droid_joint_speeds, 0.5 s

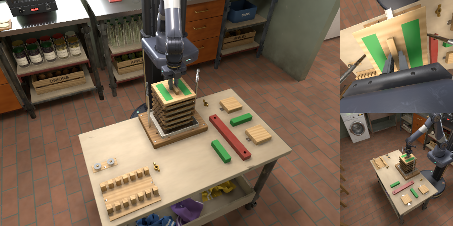R joints 20 34 95 0 50 -21, 454 -147 274, 0 0 -100, -1 100 0, 16. Torso joints 583. Base. Camera 1336 -583 1055, -64 31 -70, 42 91 1

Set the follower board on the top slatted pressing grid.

[0.00, 0.04, 0.01, 0.00, -0.05, 0.00, 1.00, 0.000, 0.000, 0.000, 0.000]
